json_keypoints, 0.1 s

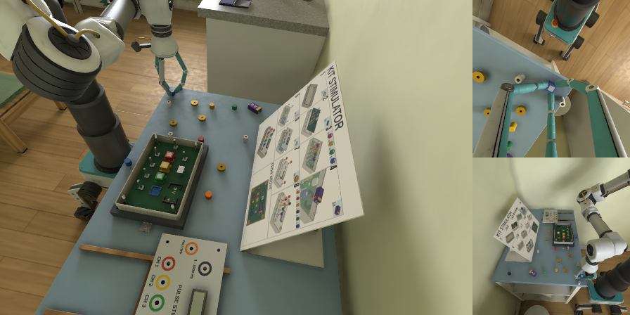R 322 48 18, 0 0 -100, 1 100 0, 17, tips 0 -14 198, 13 8 199, -14 7 199. Base. Camera 627 -631 557, -4 62 -78, 98 16 8
{"arm": {"points": [322.5, 47.1, 138.4, 321.9, 29.0, 18.3, 322.4, 66.4, 18.5], "thumb": [0.0, -13.6, 198.0], "index": [13.4, 7.6, 198.9], "middle": [-14.4, 7.4, 198.5]}, "base": [0.0, 0.0, 0.000]}

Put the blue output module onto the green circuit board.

{"arm": {"points": [322.5, 47.1, 138.5, 322.0, 36.4, 18.4, 322.3, 58.9, 18.5], "thumb": [0.0, -2.8, 194.4], "index": [-3.2, -1.7, 192.3], "middle": [2.6, -0.5, 192.5]}}
